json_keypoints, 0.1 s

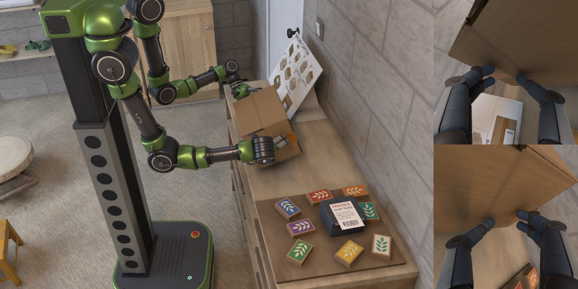R 578 -35 143, 48 81 -34, 62 -4 78, 35, tips 0 -27 145, 12 26 146, -12 26 146. L 517 266 142, 76 -63 -14, -35 -23 -91, 35, tips 0 26 145, 12 -27 147, -12 -26 147. Base. Camera 503 -1363 1193, -10 78 -61, 99 6 -8
{"right": {"points": [520.5, -132.4, 184.3, 560.9, -34.4, 121.7, 595.2, -36.4, 165.1], "thumb": [0.0, -26.8, 145.2], "index": [11.5, 25.6, 146.2], "middle": [-11.5, 25.7, 146.3]}, "left": {"points": [425.3, 341.4, 158.3, 507.3, 259.3, 117.1, 526.7, 272.0, 166.9], "thumb": [0.0, 25.6, 145.2], "index": [11.5, -27.0, 147.1], "middle": [-11.5, -25.9, 146.9]}, "base": [0.0, 0.0, 0.000]}

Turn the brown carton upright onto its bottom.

{"right": {"points": [519.3, -124.2, 174.7, 550.3, -29.8, 101.5, 592.9, -31.5, 139.9], "thumb": [0.0, -28.3, 146.0], "index": [11.5, 25.5, 146.2], "middle": [-11.5, 25.6, 146.4]}, "left": {"points": [420.4, 330.2, 151.1, 498.7, 253.3, 94.3, 527.3, 268.8, 143.1], "thumb": [0.0, 29.7, 146.2], "index": [11.5, -26.4, 146.9], "middle": [-11.5, -26.2, 146.9]}, "base": [0.0, -0.1, 0.000]}
